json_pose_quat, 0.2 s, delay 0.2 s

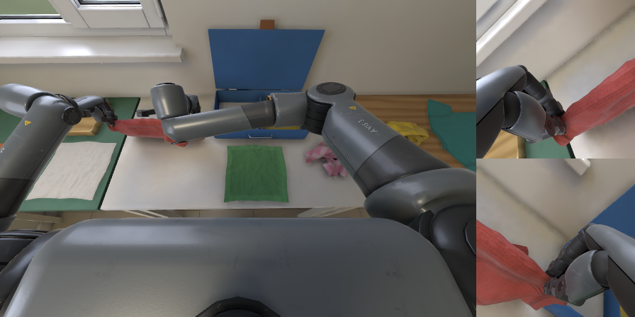R 511 176 165, 3 -1 -100, 100 2 3, 0, tips 17 36 124, 24 52 125, 6 53 125, -13 47 121. L 504 465 166, 3 0 -100, -100 -1 -3, 0, tips 16 -39 124, 24 -54 126, 6 -52 125, -13 -48 121. Base. Head 0 63. Camera 114 0 625, 45 0 -89, 0 -100 0
{"right": {"position": [0.511, 0.176, 0.165], "rotation": [0.014, 0.701, 0.713, 0.009], "gripper": 0.000, "thumb": [0.017, 0.036, 0.124], "index": [0.024, 0.052, 0.125], "middle": [0.006, 0.053, 0.125], "ring": [-0.013, 0.047, 0.121]}, "left": {"position": [0.504, 0.465, 0.166], "rotation": [0.011, -0.711, 0.703, -0.008], "gripper": 0.000, "thumb": [0.016, -0.039, 0.124], "index": [0.024, -0.054, 0.126], "middle": [0.006, -0.052, 0.125], "ring": [-0.013, -0.048, 0.121]}, "base": [0.000, 0.000, 0.000], "head": [-0.002, 1.099]}

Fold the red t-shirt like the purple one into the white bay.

{"right": {"position": [0.509, 0.175, 0.159], "rotation": [0.083, 0.697, 0.708, 0.077], "thumb": [0.021, 0.069, 0.109], "index": [0.022, 0.032, 0.116], "middle": [0.006, 0.043, 0.120], "ring": [-0.012, 0.047, 0.121]}, "left": {"position": [0.502, 0.465, 0.159], "rotation": [0.083, -0.707, 0.698, -0.077], "thumb": [0.021, -0.074, 0.108], "index": [0.022, -0.032, 0.116], "middle": [0.006, -0.042, 0.120], "ring": [-0.012, -0.049, 0.121]}}
